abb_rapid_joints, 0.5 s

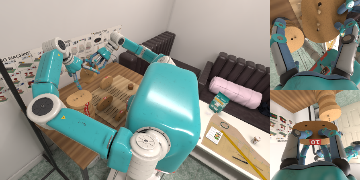R joints 47 62 -19 125 85 -74 -28, 446 -184 434, 42 60 -68, -17 79 59, 26, tips 0 -19 122, 20 0 123, 0 21 123, -22 0 122. L joints 91 19 -54 66 -70 89 -12, 442 -77 439, -28 -46 -84, 24 -88 40, 126, tips 0 86 115, 86 0 115, 0 -86 115, -86 0 115. Torso joints 529. Base. Camera 58 477 917, 13 -75 -65, -95 -28 13
T_ROB_R: MoveAbsJ [46.8,61.7,-19.4,124.9,85.0,-73.7,-27.7], vmax, fine, tool0;
T_ROB_R: g_MoveTo 26.4;
T_ROB_R: Set_thumb [0.0,-18.6,121.7];
T_ROB_R: Set_index [20.0,0.0,122.6];
T_ROB_R: Set_middle [0.0,21.3,122.8];
T_ROB_R: Set_ring [-21.7,0.0,122.0];
T_ROB_L: MoveAbsJ [91.5,18.7,-53.8,65.6,-69.5,89.2,-12.1], vmax, fine, tool0;
T_ROB_L: g_MoveTo 126.1;
T_ROB_L: Set_thumb [0.0,85.8,114.8];
T_ROB_L: Set_index [85.9,0.0,114.9];
T_ROB_L: Set_middle [0.0,-86.1,114.6];
T_ROB_L: Set_ring [-85.7,0.0,114.7];
Set_torso [529.5];
Set_base [0.0,0.0,0.0];

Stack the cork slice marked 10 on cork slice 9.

T_ROB_R: MoveAbsJ [40.6,58.9,-17.1,131.4,85.2,-65.9,-39.0], vmax, fine, tool0;
T_ROB_R: g_MoveTo 11.8;
T_ROB_R: Set_thumb [0.0,10.9,100.1];
T_ROB_R: Set_index [-23.0,2.0,82.6];
T_ROB_R: Set_middle [0.0,-22.7,82.8];
T_ROB_R: Set_ring [20.3,2.0,85.0];
T_ROB_L: MoveAbsJ [90.9,19.6,-53.4,67.6,-69.0,86.5,-4.9], vmax, fine, tool0;
T_ROB_L: Set_thumb [0.0,86.2,114.2];
T_ROB_L: Set_index [86.2,0.0,114.7];
T_ROB_L: Set_middle [0.0,-86.2,114.5];
